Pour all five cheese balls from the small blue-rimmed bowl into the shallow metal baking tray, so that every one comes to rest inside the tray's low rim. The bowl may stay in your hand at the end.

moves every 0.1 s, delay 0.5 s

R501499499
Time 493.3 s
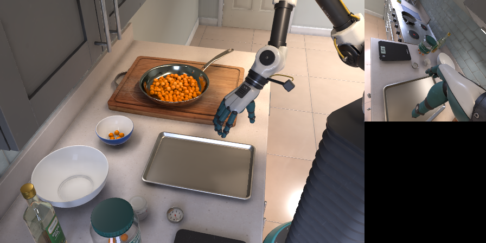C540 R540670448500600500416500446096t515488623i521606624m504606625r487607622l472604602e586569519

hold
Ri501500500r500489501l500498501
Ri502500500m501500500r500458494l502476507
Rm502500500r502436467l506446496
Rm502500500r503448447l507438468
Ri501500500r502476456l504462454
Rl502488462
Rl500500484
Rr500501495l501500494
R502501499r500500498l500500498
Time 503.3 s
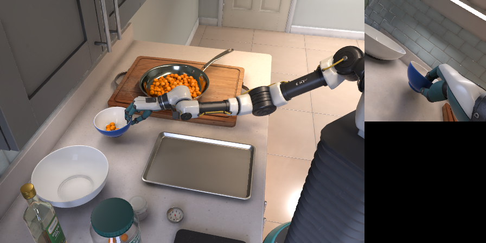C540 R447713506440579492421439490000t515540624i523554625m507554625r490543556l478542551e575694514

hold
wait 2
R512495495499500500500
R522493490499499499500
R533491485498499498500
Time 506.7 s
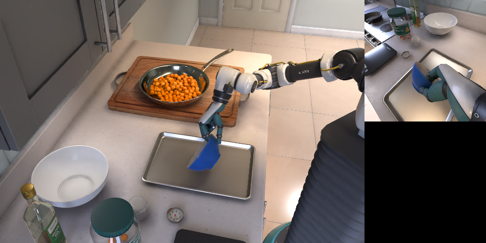C540 R526701467535579450406531484000t517540624i523556626m507552624r490543556l478542551e588688546

R493495502497500490500
R493495502497500491500
R493495502497500491500
R493495502496500491500
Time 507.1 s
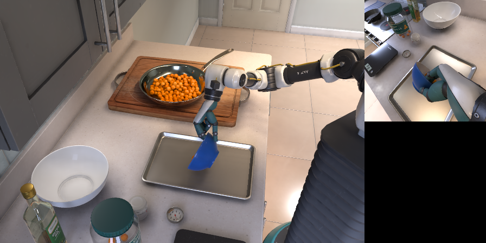C540 R523700468545572446411543483000t517540624i522556625m507552624r490543556l478542551e584687542

R492496502496500490500
R492496502496500489500
R492496502497500490500
R496496501498500493500t502536480i496476488
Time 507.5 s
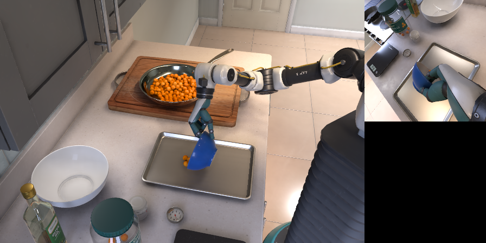C540 R520699469554563444418553481000t517541624i522556625m507552624r490543556l478542551e581687536

hold
hold
hold
hold
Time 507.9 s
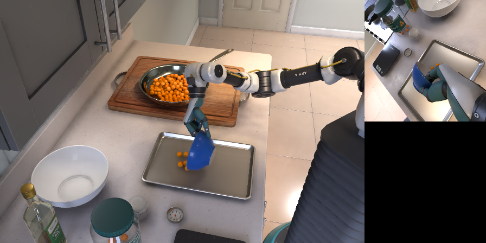C540 R517697469562552441426563478000t517541624i522556625m507552624r490543556l478542551e577687530

R501498500
R500499500
hold
hold
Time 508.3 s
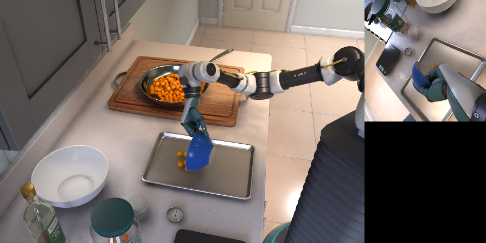C540 R516697470564548440429566477000t517540624i523556626m507553624r490543556l478542551e576686529

hold
R504488499501499505500
R507479498503499511500
R508471498504499515500
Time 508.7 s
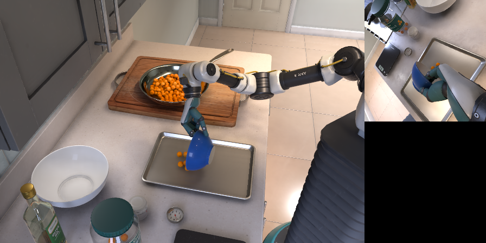C540 R516697470564548440429566477000t517540624i523556626m507553624r490543556l478542551e576687529

R509471497505498517500
R508473497505498517500t501535480
R508476496505498518500
R506478497504498519500
R506480498504498519500
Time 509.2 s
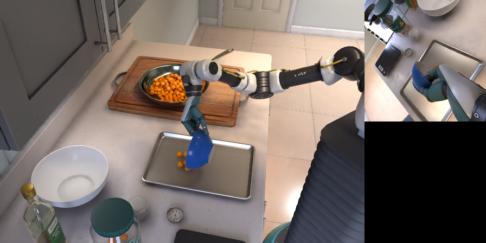C540 R517693469560555442423560478000t517540624i524556626m507553624r490543556l478542551e577685532

R505484498505498519500
R504487497505498519500
R503490497505498520500
R502492497504498520500
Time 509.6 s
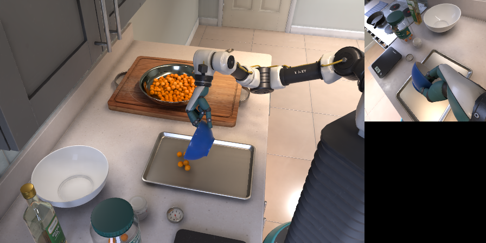C540 R519685469546572448412543480000t516540624i523556625m507552624r490543556l478542551e578683536

R501494497504498520500
R500495497504498520500
R499496497504498520500
R498497497504498520500
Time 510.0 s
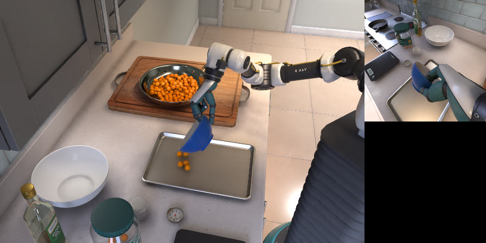C540 R520680468528584454404521480000t516540624i523556625m507552624r490543556l478542551e580683540

R497499497504498520500
R497502497503499519500
R496504498503499519500
R496505498503499518500
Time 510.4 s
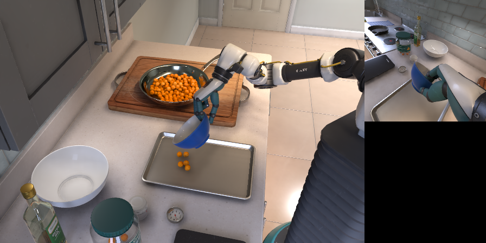C540 R519679468506591460403497478000t516540624i523556625m507553624r490543556l478542551e583684543

R496505498503498516500
R496505498503498514500
R498503498502499509500
hold
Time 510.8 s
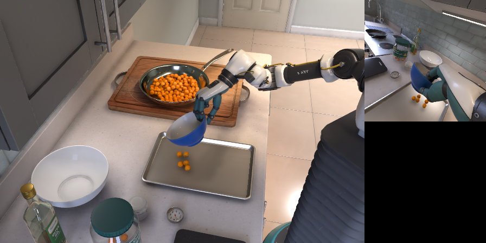C540 R516680468483592465407474475000t516540624i523555625m507553624r490543556l478542551e588689544

R501498498
hold
hold
hold
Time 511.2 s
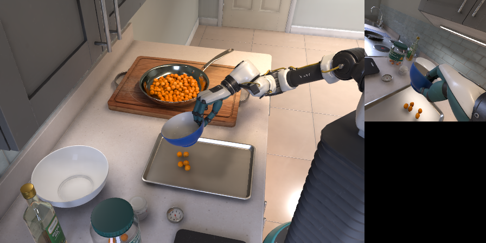C540 R513683468466589468414457471000t516540624i523555625m507553624r490543556l478542551e593695543

R501497498
R500497497499500501500
R500497496
hold
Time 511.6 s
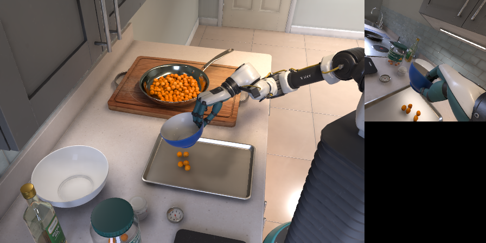C540 R513683468465588468415456471000t515540624i523554625m507553624r490543556l478542551e594695543

hold
hold
hold
hold
hold
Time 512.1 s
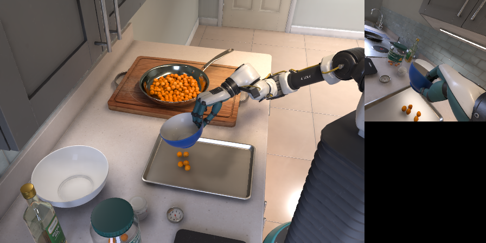C540 R513683467465588468415456471000t515540624i523554625m507553624r490543556l478542551e594697542

hold
hold
hold
hold
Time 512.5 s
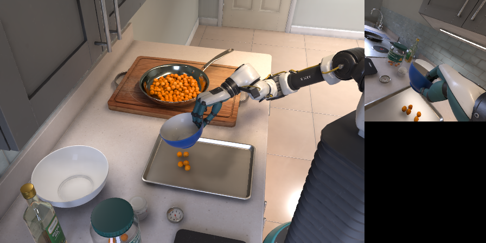C540 R513683467465588468415456471000t515540624i523554625m507553624r490543556l478542551e594697542

hold
hold
hold
hold
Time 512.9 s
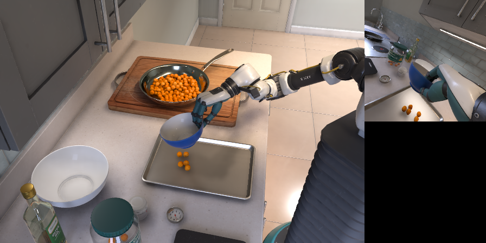C540 R513683467465588468415456471000t515540624i523554625m507553624r490543556l478542551e594697542

hold
hold
hold
hold
hold
hold
hold
hold
hold
hold
hold
hold
hold
hold
hold
Rt503535481i495479489m498483489
hold
hold
Rm499484490
hold
hold
Rt504535481i494480490m498481489
hold
hold
hold
hold
hold
hold
hold
hold
hold
Rt506535481
hold
hold
hold
hold
hold
hold
hold
hold
hold
hold
hold
hold
hold
hold
Rt507535481i493480489m499481488
hold
hold
hold
hold
hold
hold
hold
hold
hold
hold
hold
Rt507535481i493479488
hold
hold
hold
hold
hold
hold
hold
hold
hold
hold
hold
hold
hold
hold
hold
hold
hold
Rt508535482i494478488m499481488
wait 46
Rt506536481
done
